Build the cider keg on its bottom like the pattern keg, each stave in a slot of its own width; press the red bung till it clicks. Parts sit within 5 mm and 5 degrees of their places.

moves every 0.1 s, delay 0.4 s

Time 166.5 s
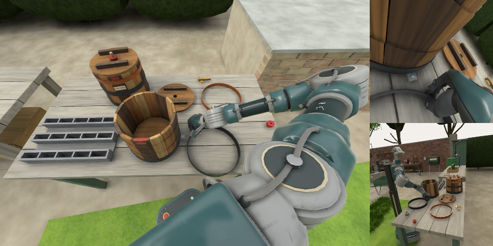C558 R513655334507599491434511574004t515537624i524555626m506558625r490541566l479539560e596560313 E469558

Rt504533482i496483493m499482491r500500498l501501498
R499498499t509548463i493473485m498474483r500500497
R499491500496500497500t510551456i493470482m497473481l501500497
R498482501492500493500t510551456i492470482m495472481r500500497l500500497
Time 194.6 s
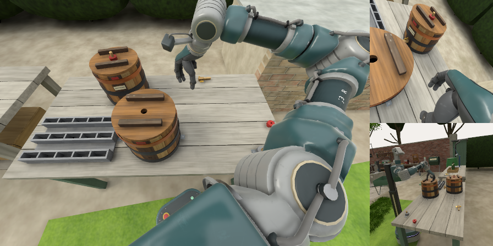C559 R504586349512598482442522578056t515512624i524582625m506582625r490541565l478540558e592546317 E469558

R559528496502481502500
R558529495502481503500
R559530495502482503500
R559529495502482503500
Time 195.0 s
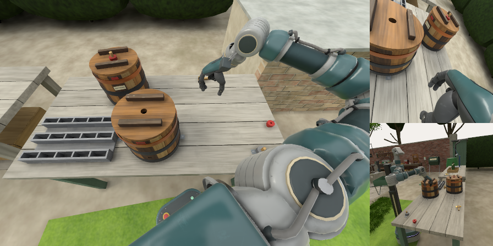C558 R529597350513599489419517557056t515512624i524582625m506582625r490541566l479539559e609553294 E469558

R559528494501482502500e504508479
R558529494501483502500e502509486
R558529494501483502500e500509495
R558528494501483503500
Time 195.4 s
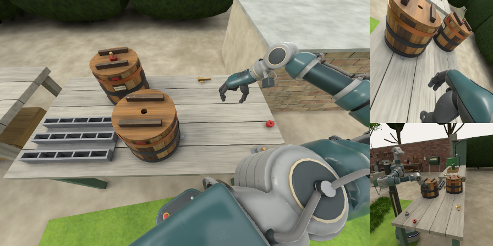C558 R551608349511599495408512537056t515512624i524582625m506582625r490541566l479539560e615558276 E469558

R558528494500484503500
R558528494500485502500
R556527495500485502500
R551527495500486502500
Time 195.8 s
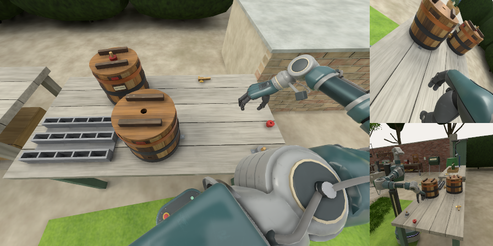C558 R578622347506600499401506511056t515512624i524582625m506582625r490541566l479539560e616561269 E469558

R536527497500490501500
R518526498500495500500
R506516499
hold
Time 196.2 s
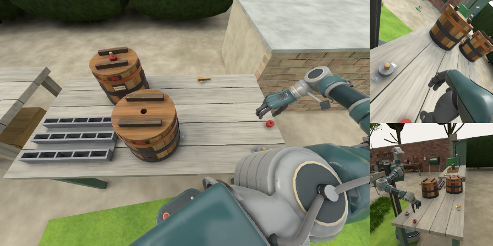C558 R603634345501600500401501489056t515512624i524582625m506582625r490541566l479539560e615562274 E469558

hold
R498499498
R499500499t500503500i500497500m500498500
R502504501500499500500t500506500i500495500m500495500
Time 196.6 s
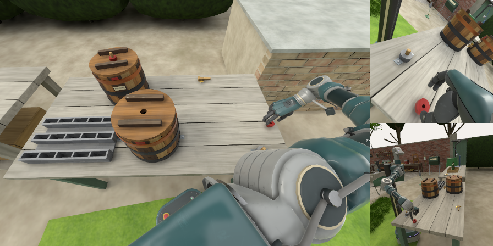C558 R613644344500600500402500480056t515512624i524582625m506582625r490541566l479539560e612563283 E469558

R505507503i500495500
R505509503t500504500i500495500m500495500e492492525
R504508502t500504500i500496500m500496500e489481530
R502509500i500495500m500496500e486480533
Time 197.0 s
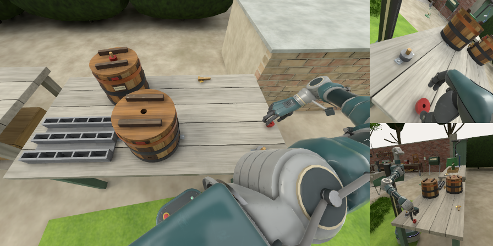C558 R613644344500600500402500480055t515512624i524581625m506582625r490541566l479539560e612563283 E469558

R499509499t500503500i500496500m500496500
R498508498t500503500i500496500m500496500
Rt500503500i500496500m500496500
R498500497t499503500i500496500m500496500
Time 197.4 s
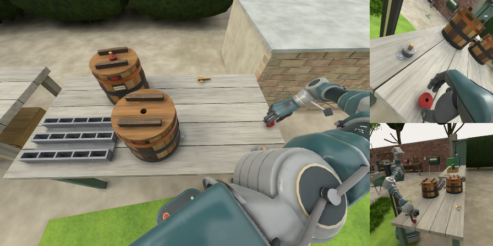C558 R615648346500600500402500479044t515517624i524576625m506576625r490541566l479539560e609559291 E469558

Rt499498500i500501500m500496500
Rt500501500i499500500m500501500
Rt501510499i499496499m500497499r500500498l500500499
Rt502517497i499492498m500495498r500500497l501500497
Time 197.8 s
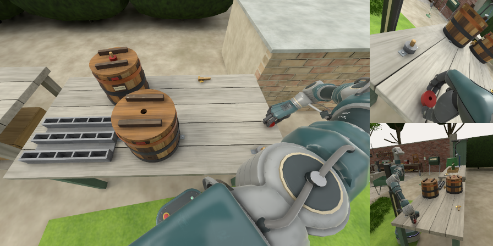C558 R616652346500600500402500479035t516521624i524571625m506571625r490541566l479539560e606556299 E469558

Rt501509498i500496499m500496499
R497495498t501509498i500495499m500495499r500500497l501501497
R497484498t501511498i499493499r500500497l501501497
R493472497t501513497m499494498
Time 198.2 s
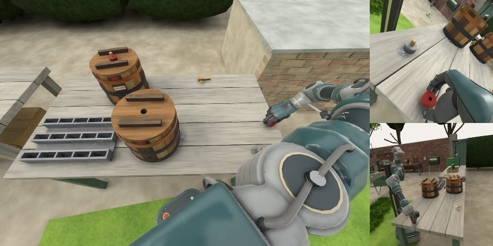C558 R616652346500600500402500479033t515521624i523569625m506570625r490541566l479539560e606556299 E469558

R481464494t501514497i499492498m499493497r500500497l500500498
R465462493t501515497i499491498m500492498l500500498
R453463494t501514497i499492498m500493498r500500497l500500498
R446466494t501515497i499492498l500501498
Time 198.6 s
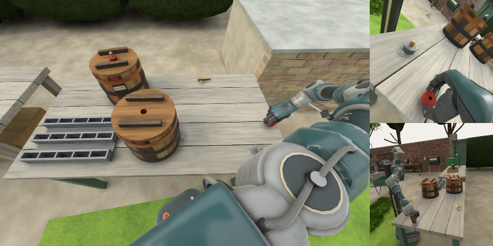C559 R616650346500600500402500479032t515523624i524569625m507569625r490541562l479540556e607556296 E469558

R443468494r500501498
R443469493500500501500t502517496i499491498m500493498l500501499
R443469493t502519495m500492497r499501499l500501499
R443469493t502521495i499489498m500491497r499501499
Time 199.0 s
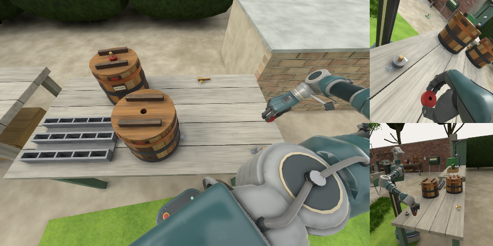C558 R603635344500600500402500479031t515523624i524568625m506569625r490540559l479540553e614554280 E469558

R443469494i499489497
R443469493r500501499
R443469493t501517496i498490497m500492497r500501499
R443470493t502519495i498490497m500491497
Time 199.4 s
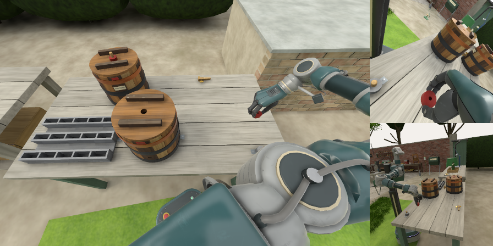C558 R580622341500600500402500479031t515523624i524568625m506569625r490541557l479541551e616552273 E469558

R443470493t502521494i498489497
R443470493t502518496i499491498m499492498
R443470493t501515496i499492498m499493498
R443470493t501514497m500494498
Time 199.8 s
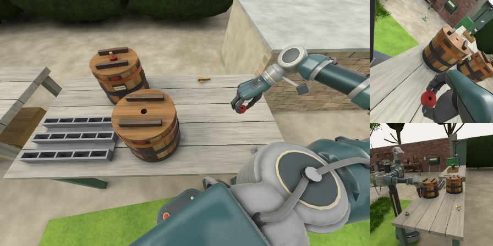C558 R557609339500600500402500479030t515523624i524568625m506569625r490542556l478542551e616551275 E469558

R443471493
R442472493
R441474493
R440477492
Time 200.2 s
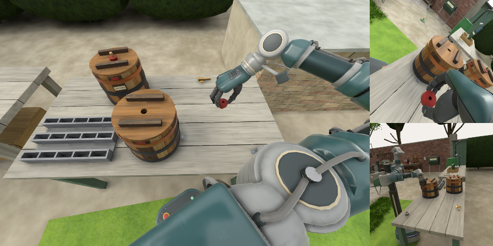C558 R534597336500600500402500479030t516523624i523568625m506569625r490543556l478542551e612550286 E469558

R439481491
R438486491501501501500
R437493492
R438501492t501517496i499491498m499493498e452491535
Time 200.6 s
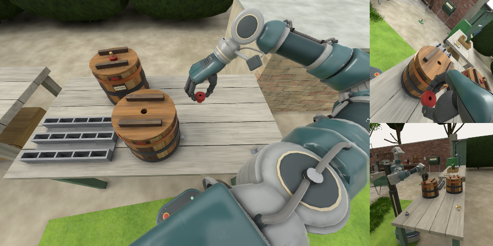C558 R510585333501600500402501479031t515523624i523568625m507569625r490543556l478542551e603551304 E469558

R440508492t502519495i499490497m499492497e452489530
R446513492t502521494i499489497m500491497
R461519493
R477519496m500491497
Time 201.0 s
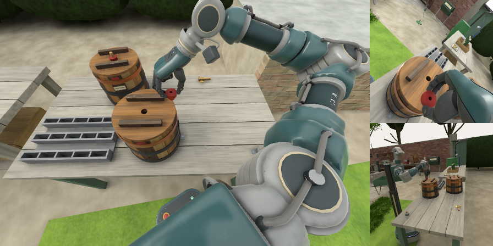C558 R488580330500600500402500479031t515523624i523568625m507569625r490543556l478542551e585550323 E469558

R491512498
R498504499t501517496i499491498m499492498
Rt501514497i499492498m500494498
hold
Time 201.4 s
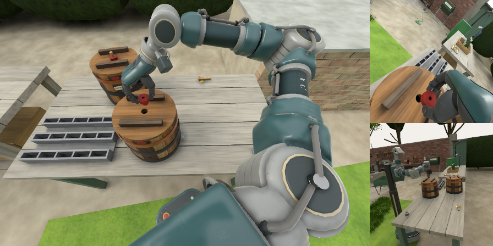C559 R463584327501600500402501479030t516523624i524568625m506568625r490543556l478542551e567548334 E469558

hold
hold
R500500499
R501501499
